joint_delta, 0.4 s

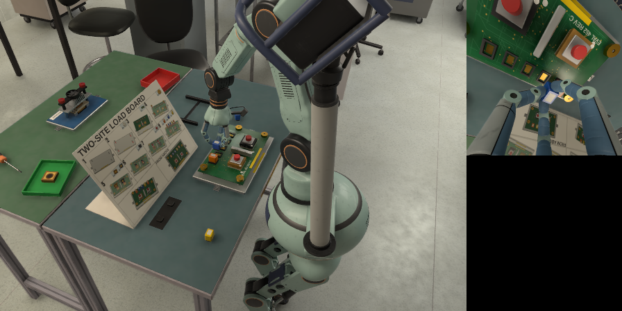R joints 30 6 133 15 36 -123, 280 -144 98, 2 8 -100, 15 98 9, 16, tips 0 -5 145, 19 10 146, -19 10 146. Torso joints 275. Base. Camera 11 847 987, 15 -71 -68, -98 -22 1

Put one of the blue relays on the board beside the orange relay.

R508529503506468495486t500510494i481491491m519491491 B500500500
